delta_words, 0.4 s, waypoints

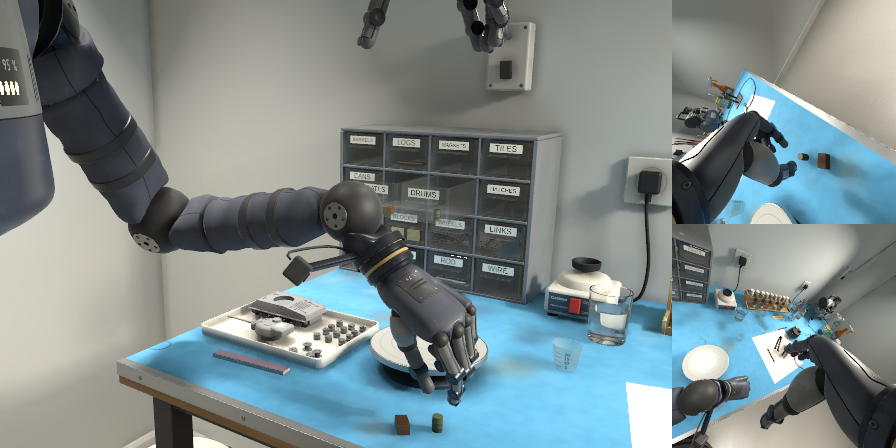R 88 -50 628, 0 100 0, 98 0 20, 96, tips 15 -12 123, 21 106 124, 4 106 125, -13 107 122, -28 104 102. L 118 324 631, 24 96 10, -61 7 79, 13, tips 15 -27 124, 15 -66 125, 6 -44 75, -10 -40 66, -21 -39 59. Camera 376, 0 21 98, 100 -1 0

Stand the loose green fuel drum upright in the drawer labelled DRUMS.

R right 0 L left 1 down 20 tipaway 0 close 1t500500500i500499500m501500500r500500501l500500500
